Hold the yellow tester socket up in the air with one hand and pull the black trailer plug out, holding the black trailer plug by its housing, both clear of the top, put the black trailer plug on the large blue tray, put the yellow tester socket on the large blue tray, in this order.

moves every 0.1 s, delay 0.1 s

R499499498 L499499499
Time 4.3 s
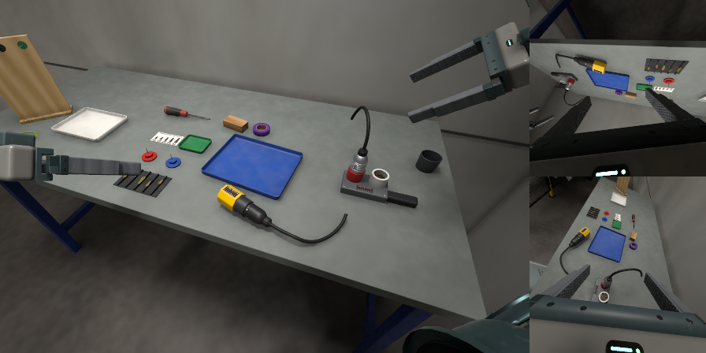C545 R576567376435567536532481593128e648576292 L423587340549563561413533536128e350601249

L502501501498498500500
L507504504494494501500
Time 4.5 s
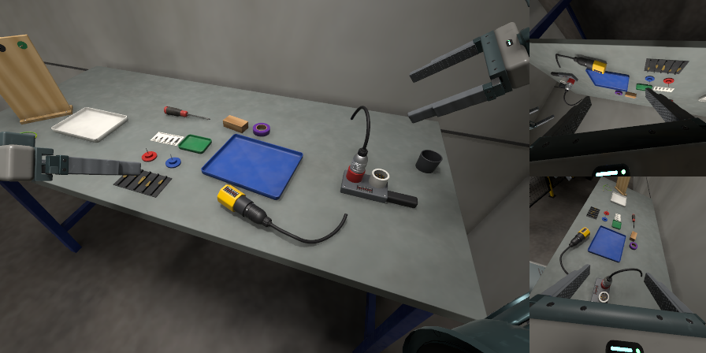C545 R576567376435567536532481593128e648576292 L423587340549563561413533536128e350601249

L515509509487488502500
R500499499 L523513514480482503500
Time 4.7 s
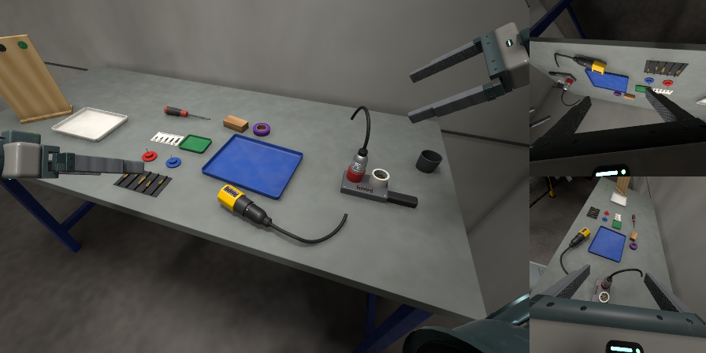C545 R576567376435567536532481593128e648576292 L424588341546565560411534531128e351600251

L530516518475477503500
L536518520472474503500e535460573
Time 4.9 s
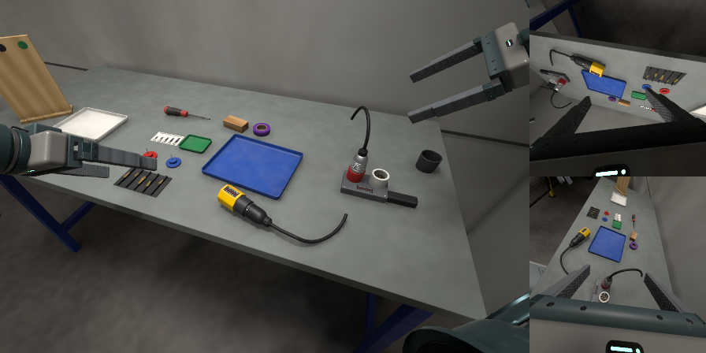C545 R576567376435567536532481593128e648576292 L429591344539573556408536516128e354598260

L539519520470473504500e533446569
L540519520470472504500e534435564
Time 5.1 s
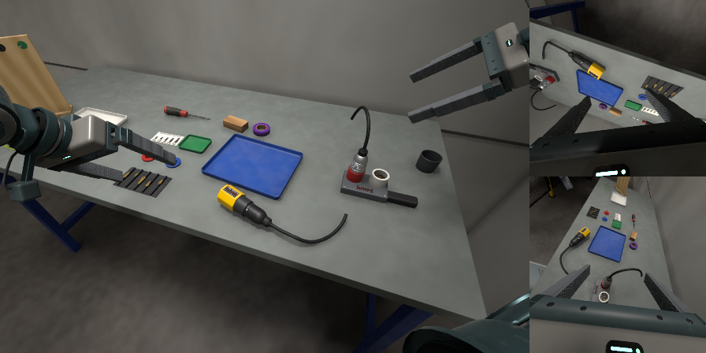C545 R576567376435567536532481593128e648576292 L435594348529583548407535496128e361593272

L542520519470471503500e542437560
L546520520471470503500e550439556
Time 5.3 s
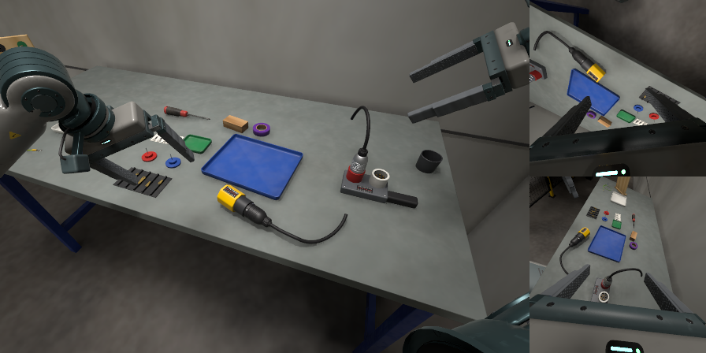C545 R576567376435567536532481593128e648576292 L442598351520591535408530474128e366582283

L550520521472470502500e559448552
L553520522473471501491e567455548
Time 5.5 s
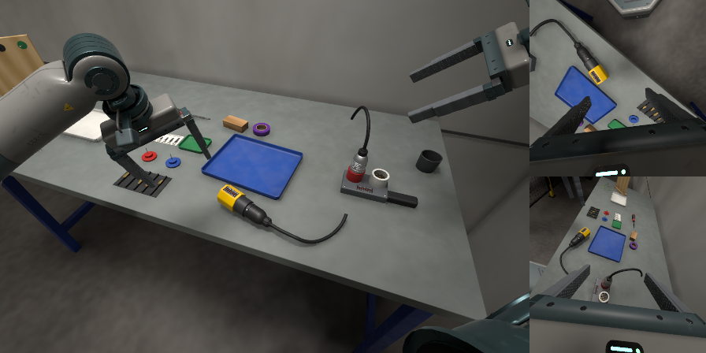C545 R576567376435567536532481593128e648576292 L450602355513597521414522453128e374571293

L554523521476472500500e569473540
L553527520479475499488e569489533
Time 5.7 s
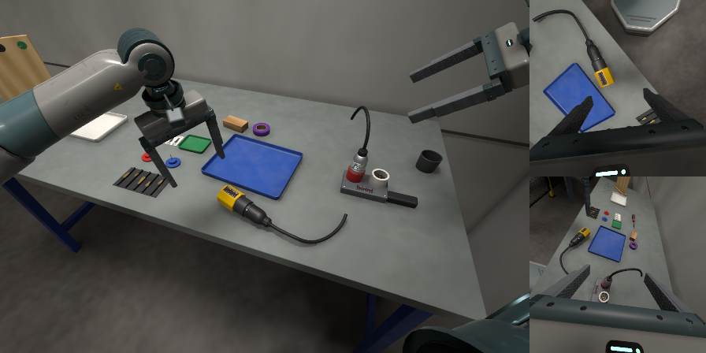C545 R576567376435567536532481593128e648576292 L459605359509599507424512436119e385563302

L543532514485481498500e555508522
L528537507492489498493
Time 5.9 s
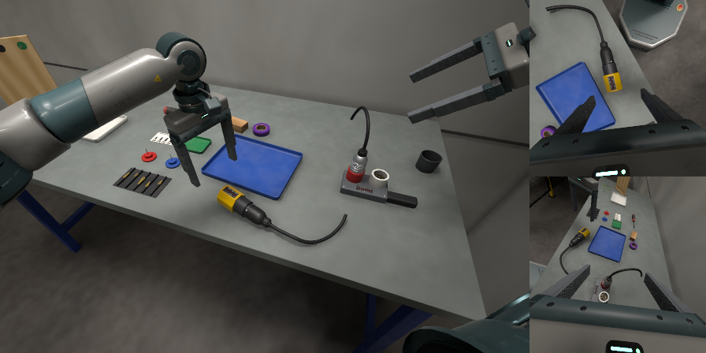C545 R576567376435567536532481593128e648576292 L468610362509599496434503425107e397559308

L514535501
L505528498500499499500
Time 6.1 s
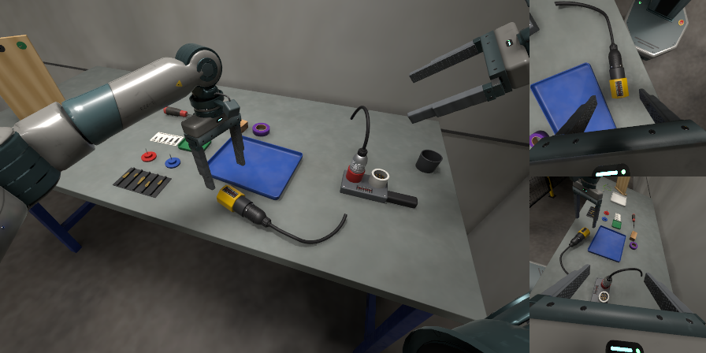C545 R576567376435567536532481593128e647576291 L472617364510599491439499421100e404562311

L502517497
hold
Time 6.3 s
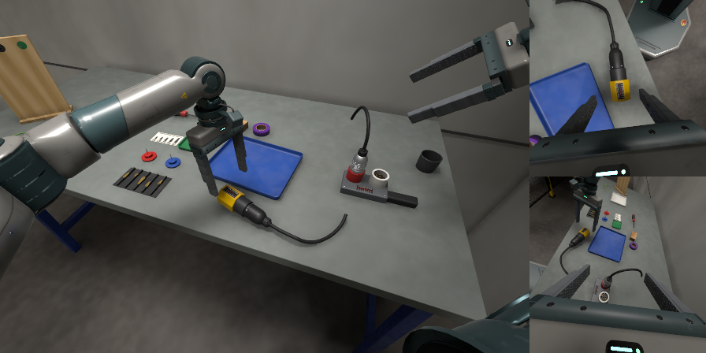C545 R576567376435567536532481593128e648576292 L473622364511599491440499420100e405565311

hold
L500499499
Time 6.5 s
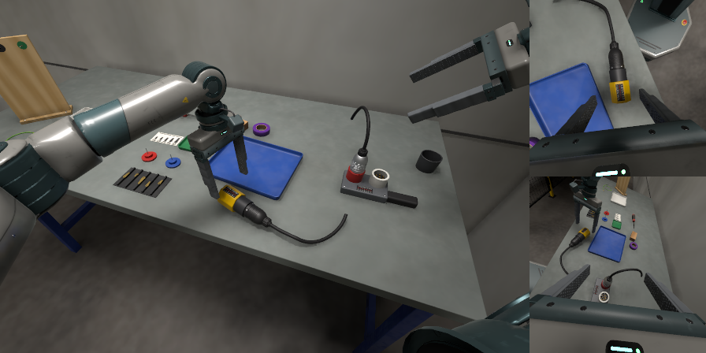C545 R576567376435567536532481593128e648576292 L474623363511599491439500420100e405567311

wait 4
L499498498
hold
hold
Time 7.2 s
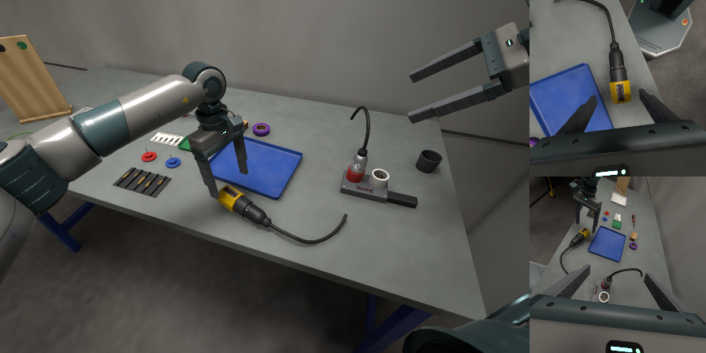C545 R576567376435567536532481593128e648576292 L474623363511599492439500420100e405567310

hold
L500500497500500500497
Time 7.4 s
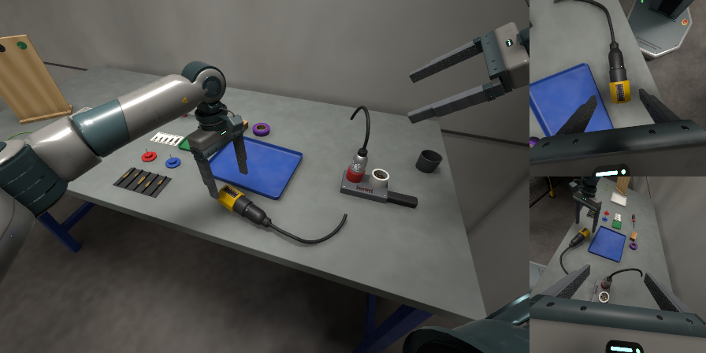C545 R576567376435567536532481593128e648576292 L474623363511599492439500420100e405567310

L502508492501500501500
L505518486501501501480
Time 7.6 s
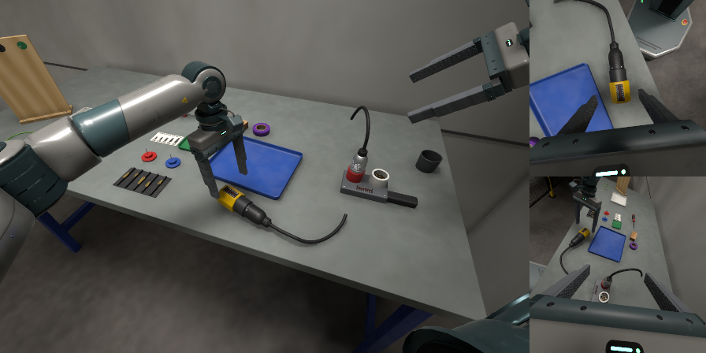C545 R576567376435567536532481593128e648576292 L474623363511599492439500420097e405567310

L506532485501501501500
L506540488501501501500
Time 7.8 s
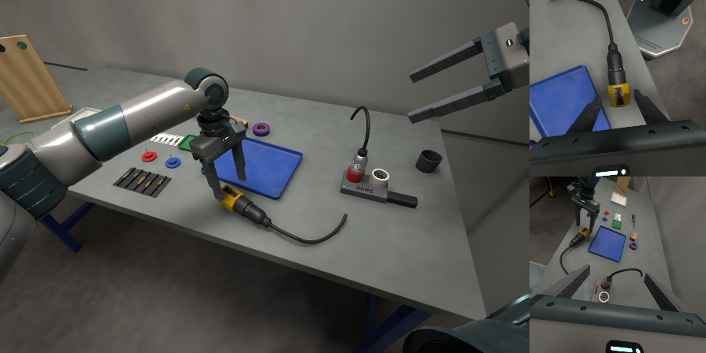C545 R576567376435567536532481593128e648576292 L475626361510599492439500421077e404568310

L504538492
L503528495
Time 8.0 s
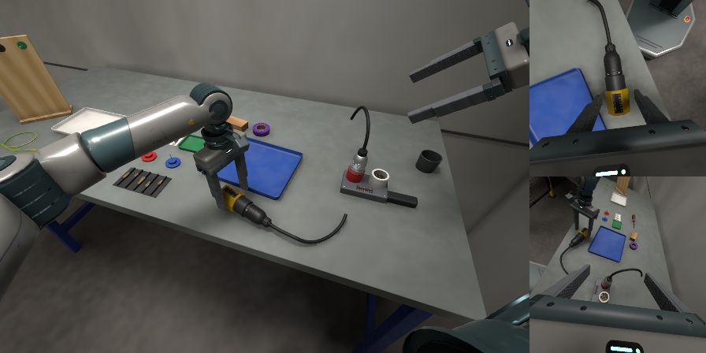C545 R576567376435567536532481593128e648576292 L476634359509599493439500421077e404572309

L501515497
hold
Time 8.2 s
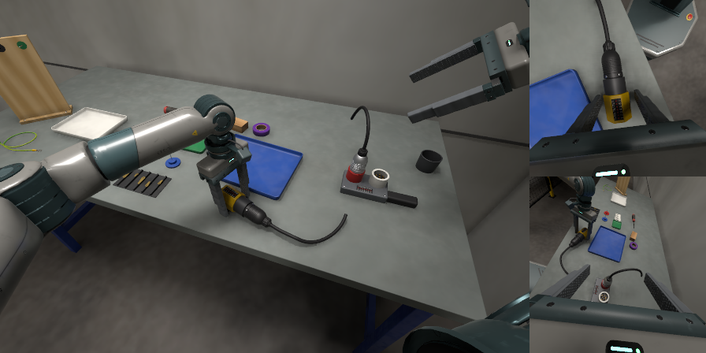C545 R576567376435567536532481593128e648576292 L476639358509599493439500421077e404575309

hold
L499499499500500500460
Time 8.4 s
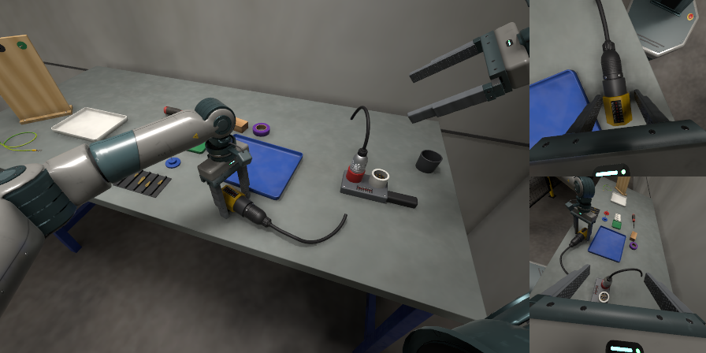C545 R576567376435567536532481593128e648576292 L476640358509599493439500421077e404576309

L499499499500500500460
L499499499500500500460
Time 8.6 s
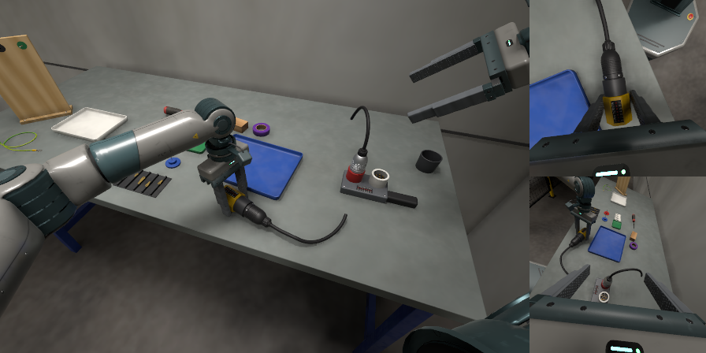C545 R576567376435567536532481593128e648576292 L476640358509599493439500421055e404576309

L500499499500500500490
L500499499500500500490
L500499499500500500490
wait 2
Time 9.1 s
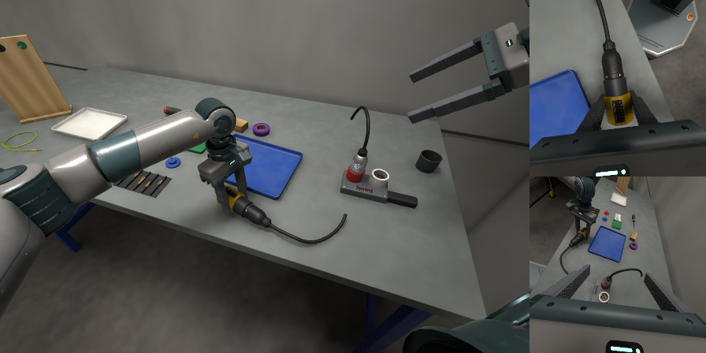C545 R576567376435567536532481593128e648576292 L476640358509599493438500421054e405576309

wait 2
R490502501502499503500 L499489499
R479506504504499505500 L498477500501499499500
R462512509507498509500 L497459504503497498500
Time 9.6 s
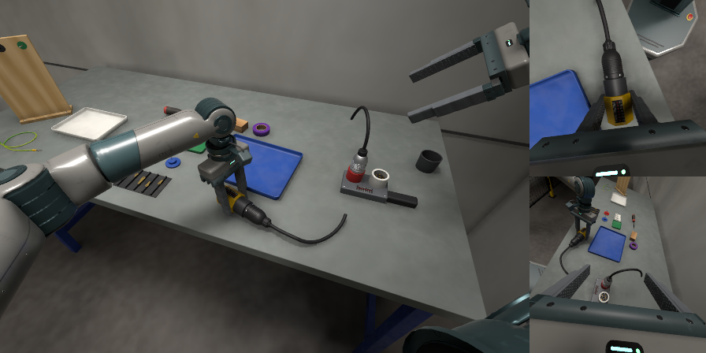C545 R575567376435566537532481593128e648576292 L476639358509599492438500421054e405576309

R450516511509498510500 L495449507505494497500
R442518510510498508500 L492449513508490496500
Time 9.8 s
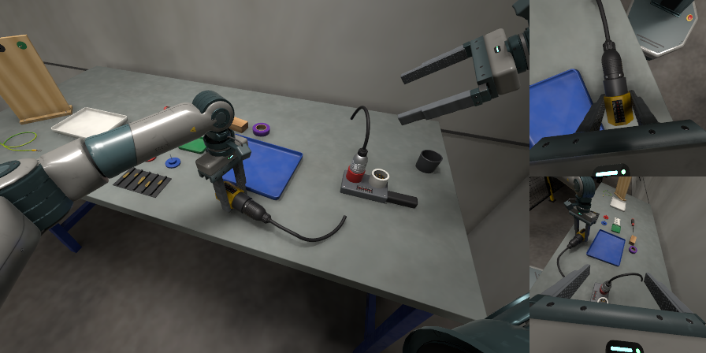C545 R570569377431562538532479592128e647579292 L476634359510599494439501420054e403573309

R440517507509498504500 L489459517510486495500
R445514504508499500500 L488471518510486495500
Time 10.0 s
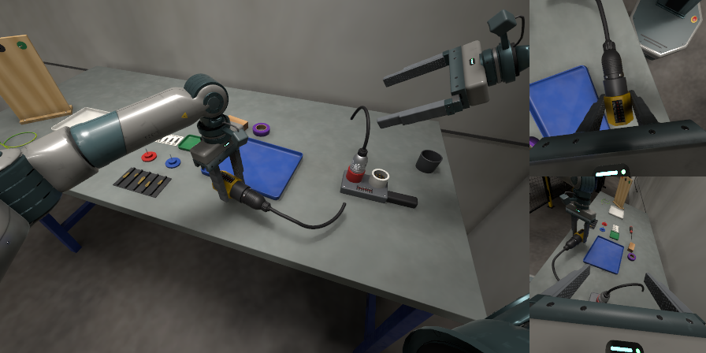C545 R560573380428556540532476592128e646582292 L475625361512599499443506418054e401569309

R452511501507499497500e504466510 L489480516510488495500
R459508500506499496500e506452509 L490486514509489496500
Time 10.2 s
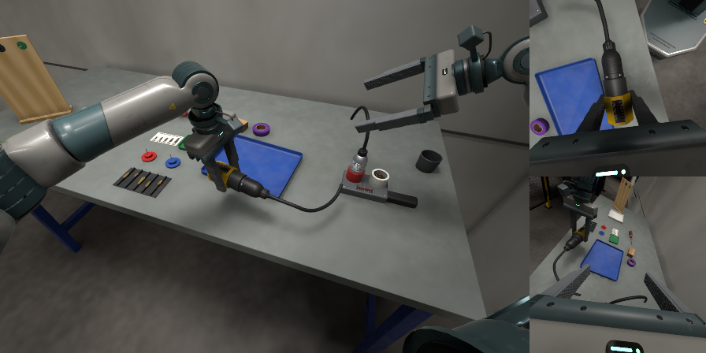C545 R550576381427554542531472591128e646580294 L473619364514599506451512413054e397566308

R468507498504499495500e502462512 L493489511508491497500
R475505498503500495500e493491518 L494491509506493497500
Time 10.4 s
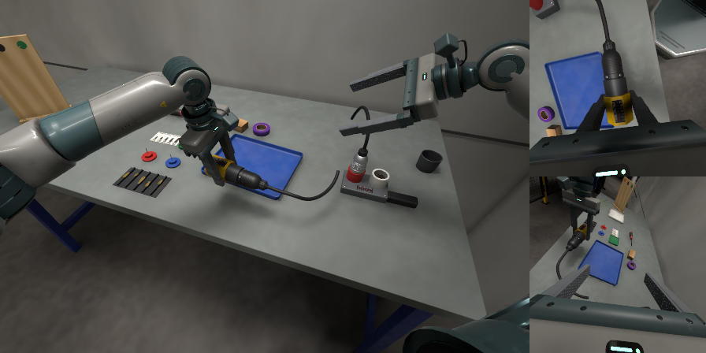C545 R543578381428554544530468590128e647572295 L471617367516598513457518411054e395566306

R480504497502500496500e487516521 L495493507504495497500
R481503498502500496500e484524523 L496494506504495498500
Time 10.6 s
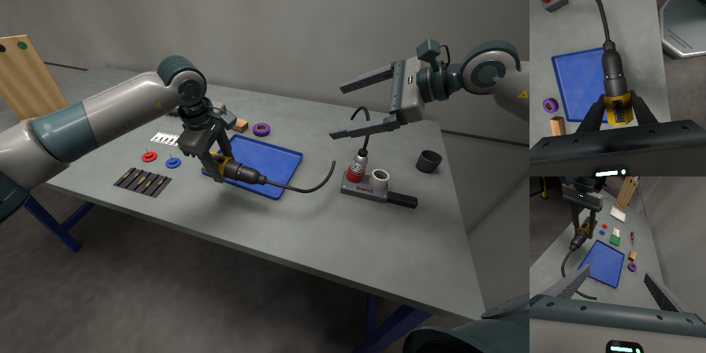C545 R538579381430556544529465589128e647568298 L470615369517597517462523410054e393566306

R482503498502499496500e481525524 L495495506504495498500
R482502498502499495500e479527525 L495495505504495498500
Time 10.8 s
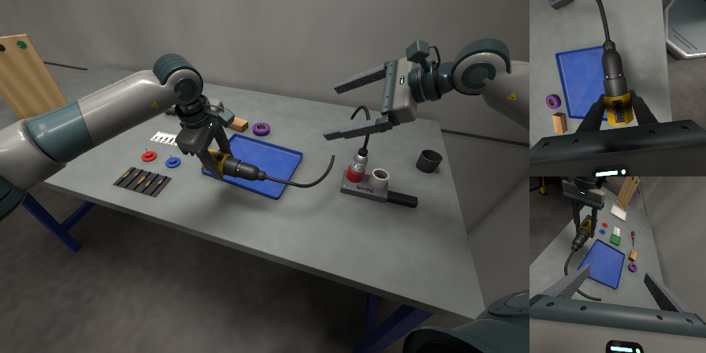C545 R535579381431557545528464589128e644571301 L470614370517596520465525410054e392566305

R482502497502500495500e477528525 L495495505504495498500
R475503496502500493500e468532533 L494493507505493497500
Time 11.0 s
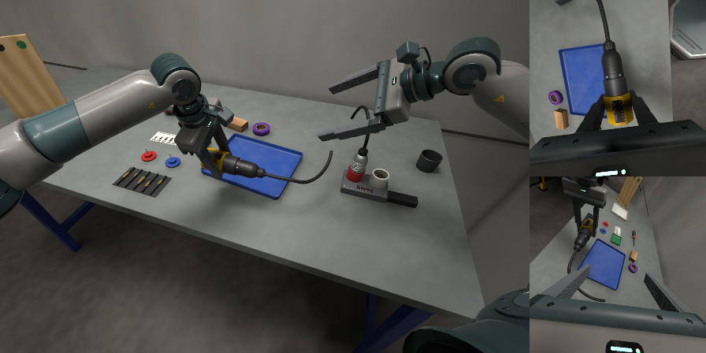C545 R532580381432558545526462589128e641575305 L469614371517596523468527409054e391566305

R465507495503500489500e455531546 L492491511508490496500
R454508494504499485500 L488489516510488495500
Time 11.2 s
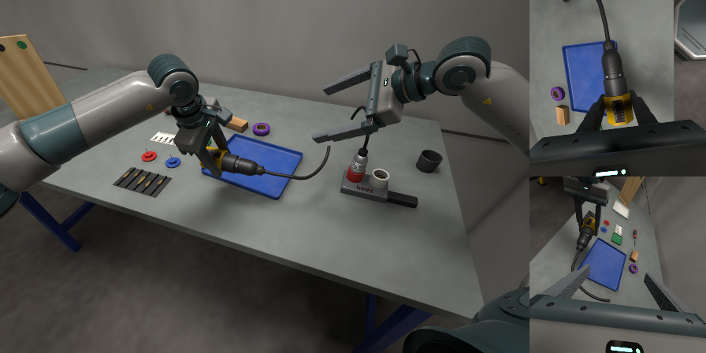C545 R529581381434560546525460588128e636580310 L468613373518595526472530409054e390566304

R447508493504499481500 L486488520512485494500
R444507492504499479497 L484487521513484494500
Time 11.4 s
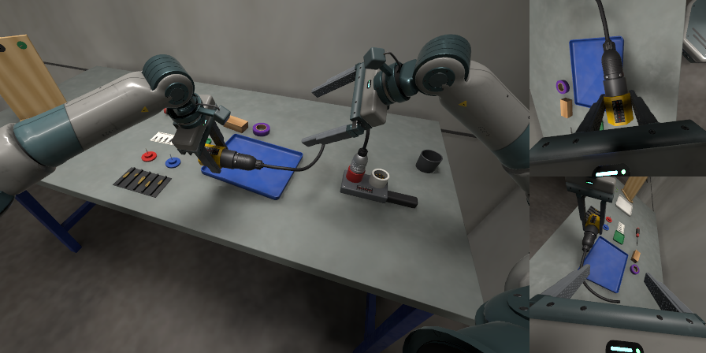C545 R521583380439564547521456587128e627585319 L466612376518593532479536409054e388567303

R445506491504499478500 L486487520513484494500
R447506490504499478488e420482555 L487488517511486495500
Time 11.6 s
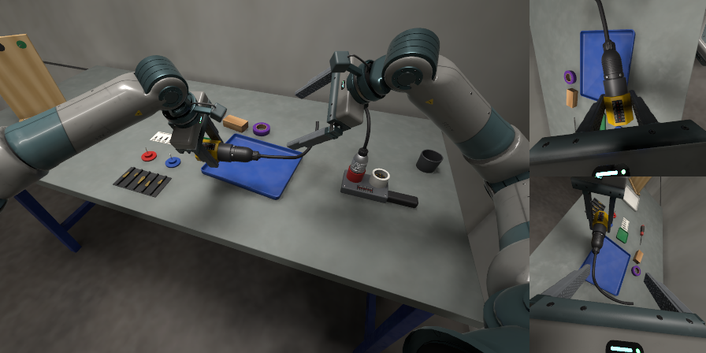C545 R512584379447570548515452587125e615586331 L464610379517590541489543410054e386567302

R447507491503499478500e426466548 L490490513508490496500
R446510494503499479480e433455541 L493492508506493498500
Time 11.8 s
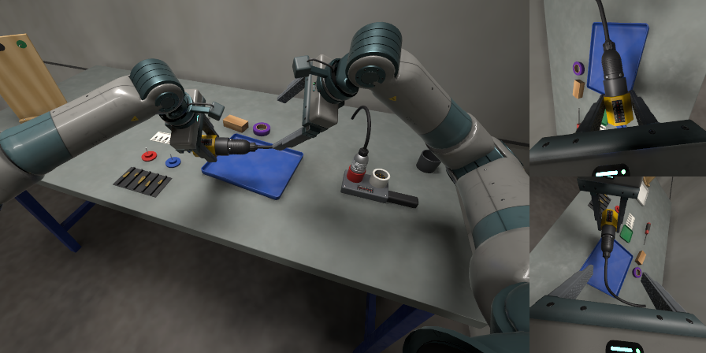C545 R503586377456575549508449585113e601584341 L462608383516586548498549413054e385569300

R449515500502499484500e445458530 L496495504
R456519504501499489487e456475519
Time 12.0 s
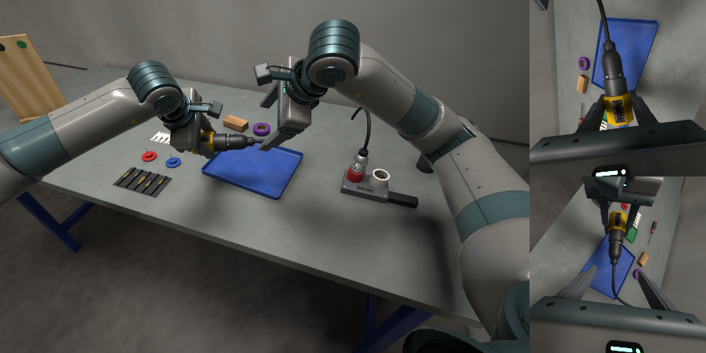C545 R494587377466579550501447585093e589577348 L460607385515584552503553415054e384569300

R467518506e470492510
R478514505
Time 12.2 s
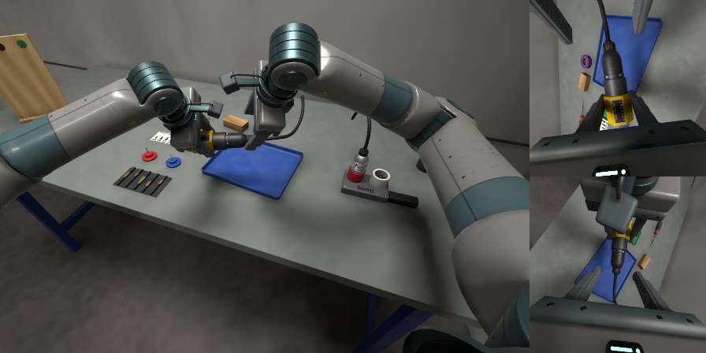C545 R486591377472581551496446584080e581571353 L460607385514583554505554416054e384569300

R489508502
R495502500 L500497498501500499500
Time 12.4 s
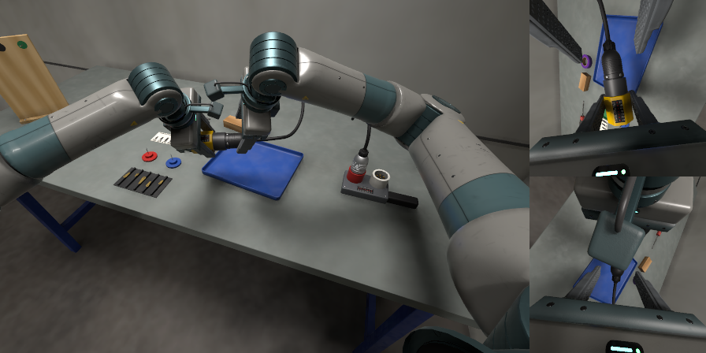C545 R481594378474582551495446584080e576571354 L460607385514583554505554416054e384569300

hold
L500498498
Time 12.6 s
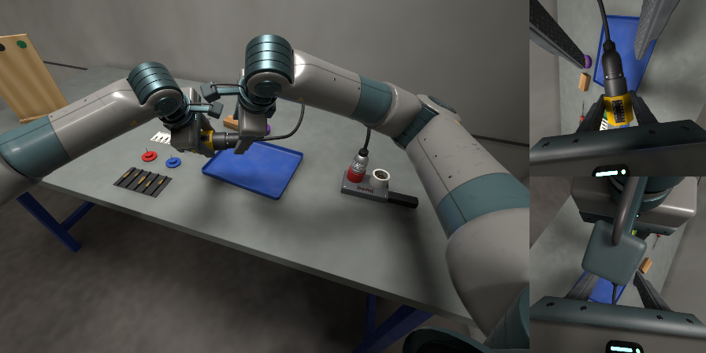C545 R480595379473582551495446584080e575571354 L460607385514583554504554416054e384569300

hold
hold
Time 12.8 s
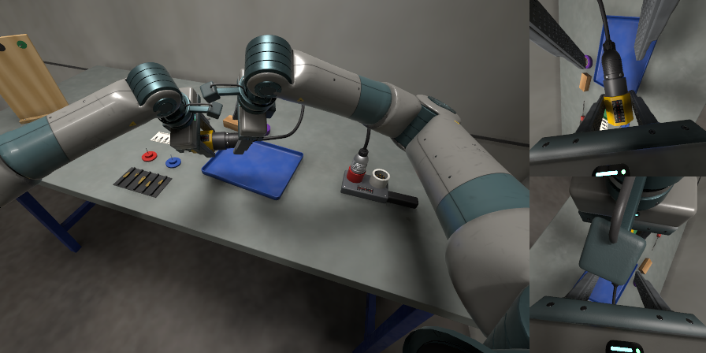C545 R480595379473582551495446584080e575571354 L460607385515583554505554416054e384570300

hold
R500498498
L501499499
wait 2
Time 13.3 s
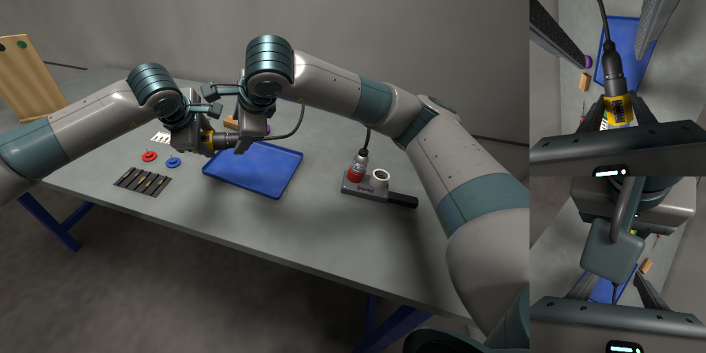C545 R480594379473582551495446584080e575571354 L460607385515583554505554416054e384570300

hold
R500500499
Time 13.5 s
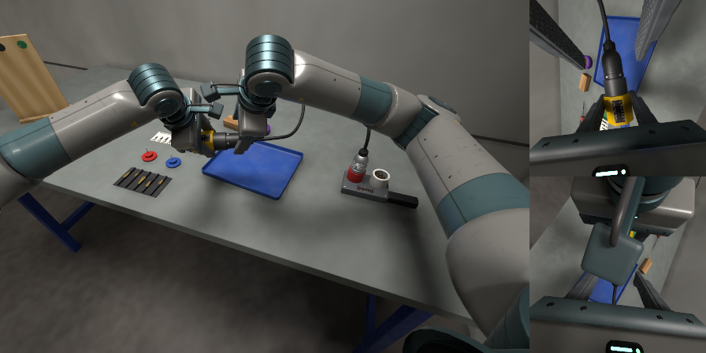C545 R480594379473582551495446584080e575571354 L460607386515583554505554416054e384570300

R498506503
R495513507500500500490
R492522513
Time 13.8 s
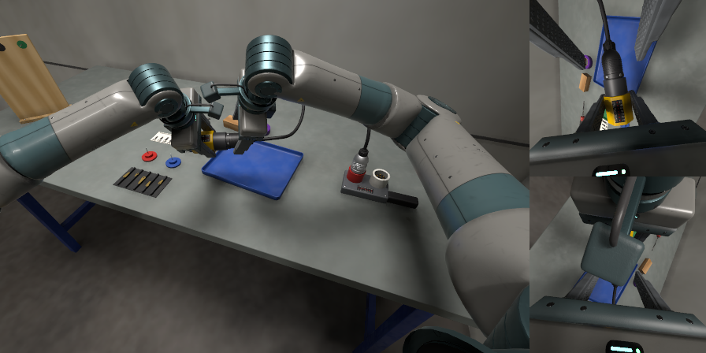C545 R480595379473582551495446584080e576572354 L461607386515583554505554416054e384570300

R491526515501500500488
R492523514
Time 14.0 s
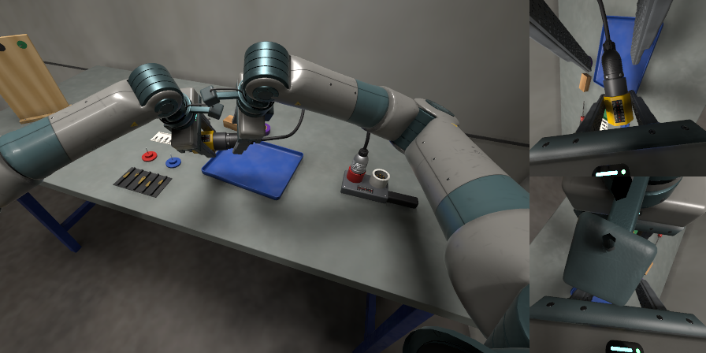C545 R479598381473582551495446584070e575574353 L461607386515583554505554416054e384570300

R494517510
R496509505
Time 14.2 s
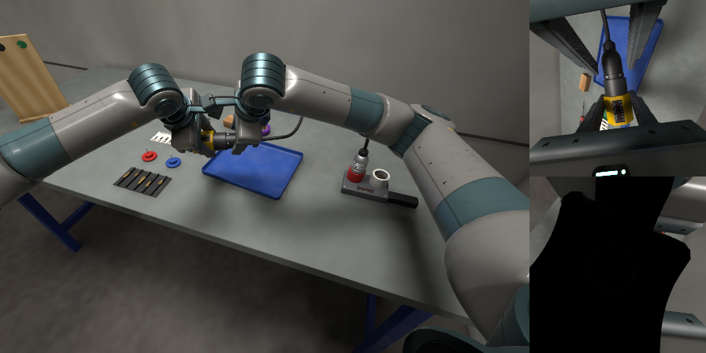C545 R477603384473582551495446584058e575576353 L461607386515583554505554416054e384570300

hold
hold
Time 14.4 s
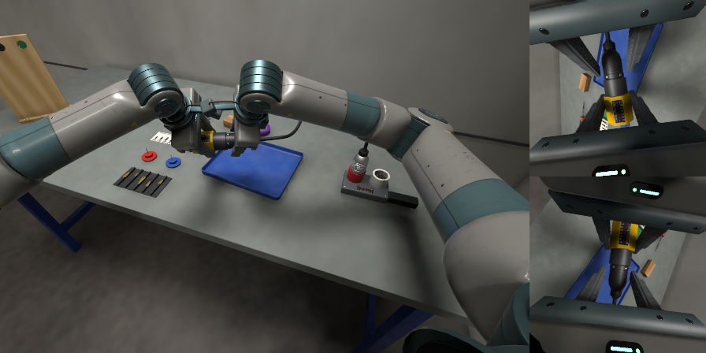C545 R477606386473582551495446584058e575577353 L461607385515583554505554416054e384570300

R500499498500500500460
R500499498500500500460
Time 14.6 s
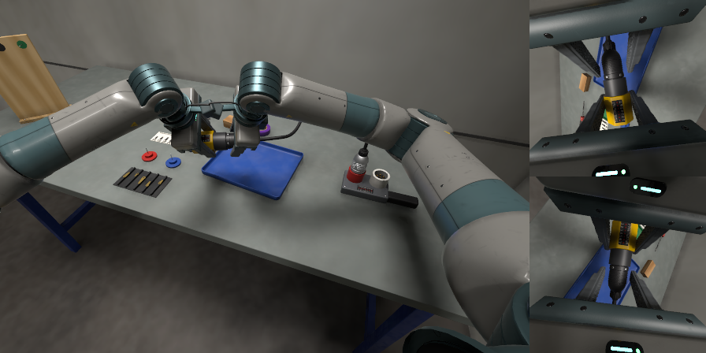C545 R476606386473581551495446584058e574578353 L461607386515583554505554416054e384570300

R500499498500500500460
R500499498500500500490
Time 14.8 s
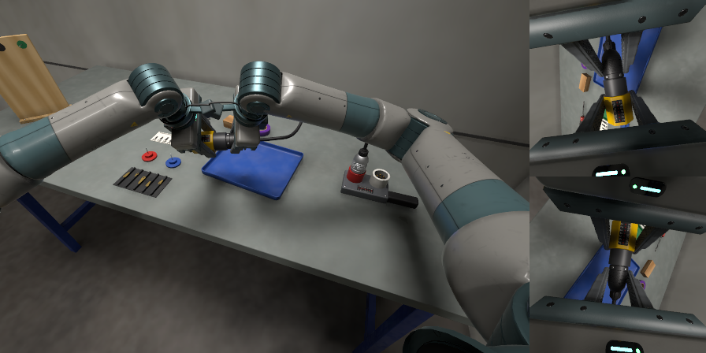C545 R476606386473581551495446584041e575578353 L461607385515583554505554416054e384570300

R500499498500500500490
R500498498500500500490
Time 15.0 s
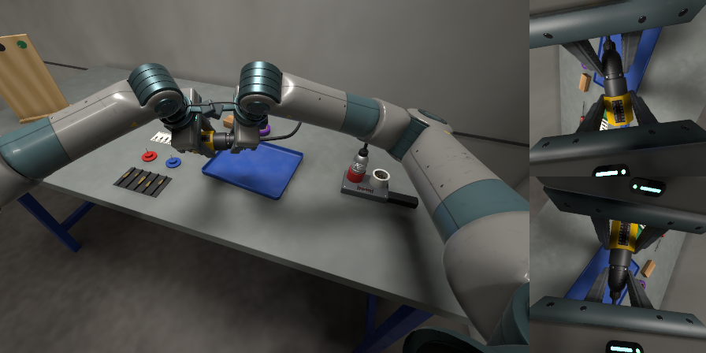C545 R476606386473581551495446584040e575578353 L461607385515583554505554416054e384570300

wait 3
L499498499
hold
hold
R504499499500500499500
R508499499500501498500
